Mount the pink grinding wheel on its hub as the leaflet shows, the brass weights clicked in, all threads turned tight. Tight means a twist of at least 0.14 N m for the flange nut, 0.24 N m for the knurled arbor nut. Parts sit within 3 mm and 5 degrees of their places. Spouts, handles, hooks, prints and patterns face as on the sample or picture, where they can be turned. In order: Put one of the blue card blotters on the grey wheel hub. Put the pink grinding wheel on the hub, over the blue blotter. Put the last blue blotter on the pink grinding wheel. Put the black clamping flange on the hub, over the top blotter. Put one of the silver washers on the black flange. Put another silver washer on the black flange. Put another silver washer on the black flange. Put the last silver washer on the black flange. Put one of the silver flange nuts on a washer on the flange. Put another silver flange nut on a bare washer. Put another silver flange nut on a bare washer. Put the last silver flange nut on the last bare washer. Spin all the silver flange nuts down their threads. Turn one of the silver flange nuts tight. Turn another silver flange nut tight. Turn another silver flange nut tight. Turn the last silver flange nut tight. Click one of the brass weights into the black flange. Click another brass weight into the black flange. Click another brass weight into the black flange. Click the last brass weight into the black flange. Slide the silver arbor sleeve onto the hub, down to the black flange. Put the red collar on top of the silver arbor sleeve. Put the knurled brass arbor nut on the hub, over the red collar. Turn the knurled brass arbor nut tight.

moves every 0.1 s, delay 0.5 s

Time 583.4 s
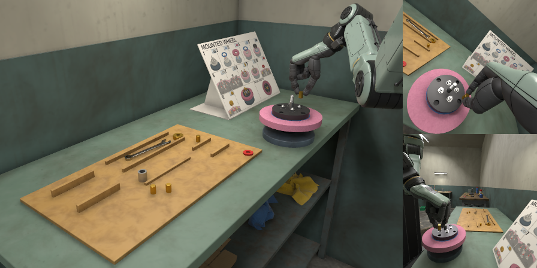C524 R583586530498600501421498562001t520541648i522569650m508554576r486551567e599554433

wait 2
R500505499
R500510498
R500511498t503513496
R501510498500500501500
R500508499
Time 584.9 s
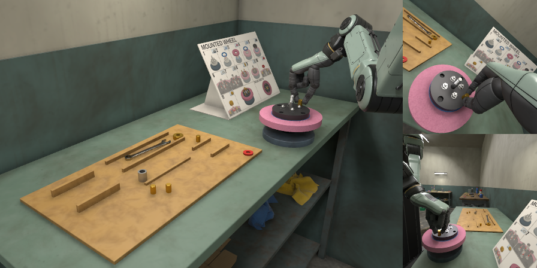C524 R584593529498600501421497561001t520541648i522568649m508554576r486551567e599555431

R499501499
hold
hold
hold
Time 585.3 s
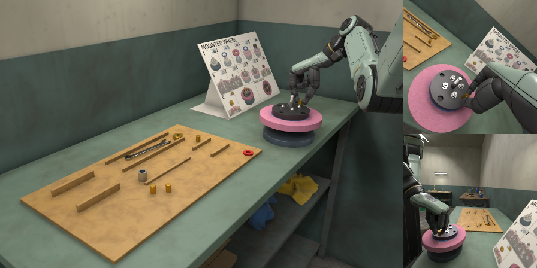C524 R584593529498600502421497562001t520541648i522568649m508554576r486551567e599555431

R500503500
hold
R499504499
hold
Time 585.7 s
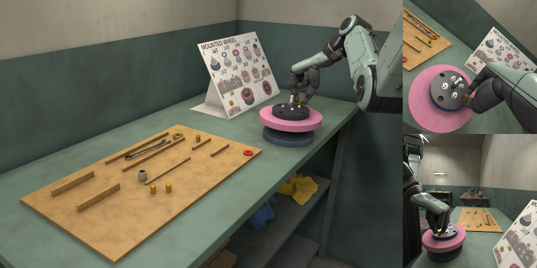C524 R584593529498600501421497562001t520541648i522568649m508554576r486551567e599555431

R499502500
R500502500
hold
R500501500
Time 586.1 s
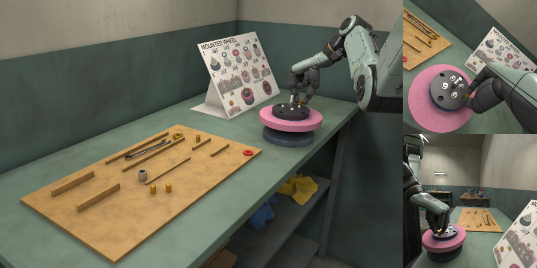C524 R584593529498600501421497561001t520541648i522568649m508554576r486551567e599555431

R500500499
R500501498
R500500499
hold
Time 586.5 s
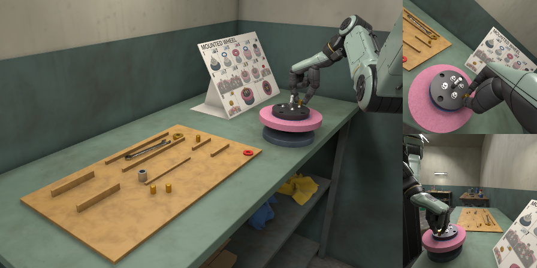C524 R584593529498600501421497561001t520541648i522568649m508554576r486551567e599555431

R500502499
R500503499
hold
R500503500
